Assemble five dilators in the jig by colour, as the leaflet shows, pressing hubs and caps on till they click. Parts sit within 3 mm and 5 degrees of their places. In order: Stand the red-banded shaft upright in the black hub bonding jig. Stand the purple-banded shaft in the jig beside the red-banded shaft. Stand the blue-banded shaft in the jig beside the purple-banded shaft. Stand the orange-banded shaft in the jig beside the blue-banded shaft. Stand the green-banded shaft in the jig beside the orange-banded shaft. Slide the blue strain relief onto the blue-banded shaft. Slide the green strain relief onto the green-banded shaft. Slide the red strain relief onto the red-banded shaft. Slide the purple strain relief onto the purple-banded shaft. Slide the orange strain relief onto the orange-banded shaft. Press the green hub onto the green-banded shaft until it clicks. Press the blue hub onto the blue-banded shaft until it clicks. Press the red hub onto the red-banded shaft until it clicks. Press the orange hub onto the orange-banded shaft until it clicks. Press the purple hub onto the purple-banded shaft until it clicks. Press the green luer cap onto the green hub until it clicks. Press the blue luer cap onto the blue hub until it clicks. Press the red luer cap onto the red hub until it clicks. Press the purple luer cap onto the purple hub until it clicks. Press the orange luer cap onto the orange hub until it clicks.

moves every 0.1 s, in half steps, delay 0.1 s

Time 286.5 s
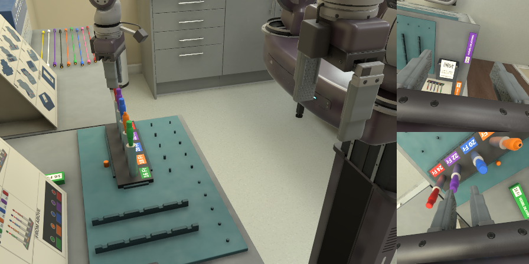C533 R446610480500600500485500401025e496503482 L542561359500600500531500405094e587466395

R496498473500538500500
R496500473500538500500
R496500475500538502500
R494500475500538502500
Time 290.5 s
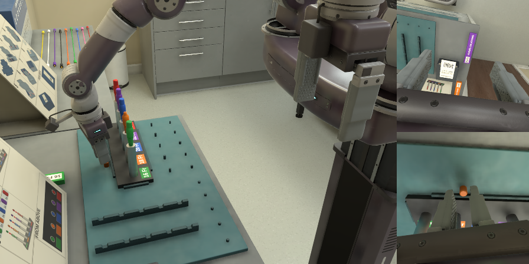C533 R440651454512599507447500585025e483547464 L543561359500600500531500405094e587466395

R500508500
R502518500
R502522500
R502518500
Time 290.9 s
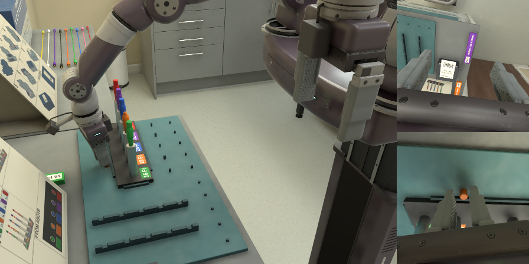C533 R440654454512599507447500585025e483549464 L542561359500600500531500405094e587466395

R502510500
hold
hold
R502498502500500500475
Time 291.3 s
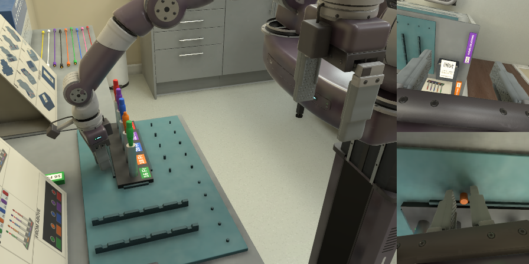C533 R440656453512599507447500585025e483552463 L542561359500600500531500405094e587466395

hold
hold
hold
R502492500
R502466500500496500500
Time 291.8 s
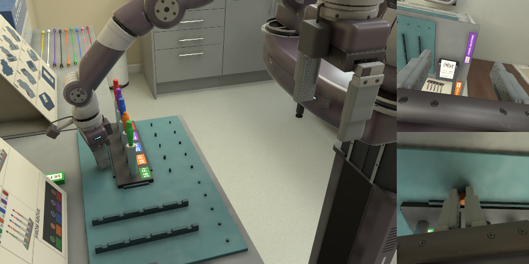C533 R440656454512599507447500585013e483552464 L542561359500600500531500405094e587466395

R502436500500492500500
R504414501500486500500
R506404501500484498500
R506400501500482498500
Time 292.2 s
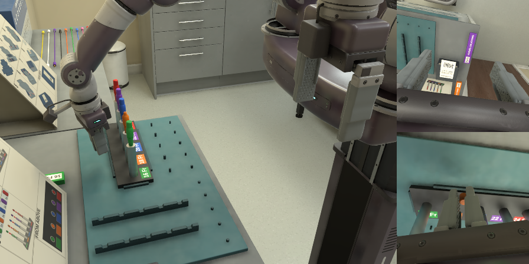C533 R439642454510599508441500580013e483540463 L542561359500600500531500405094e587466395

R510402502500482498500
R526406504500482498500
R542410505500480498500
R556418505500480498500
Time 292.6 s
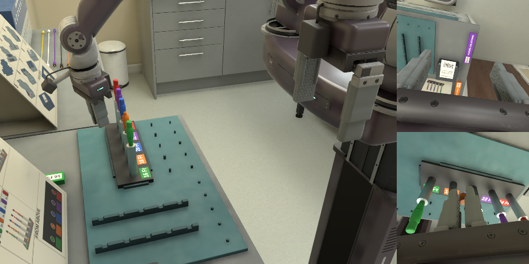C533 R443622454509599509430500572013e487522464 L542561359500600500531500405094e587466395

R564430506500482498500
R556460505501484496500
R540490504501488496500
R520502503500492498500
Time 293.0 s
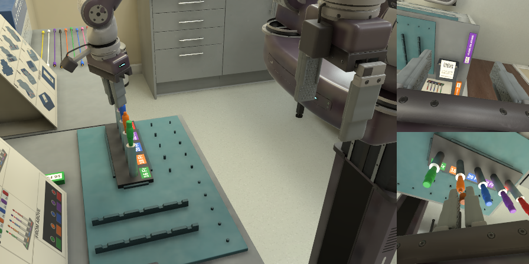C533 R454610455508599510422500562013e497505465 L543561359500600500531500405094e587466395

hold
hold
hold
R504498501
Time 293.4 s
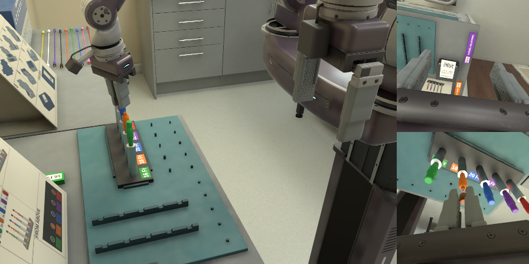C533 R455611455509599511420500560013e497505465 L542561359500600500531500405094e587466395

hold
R504498501
hold
hold
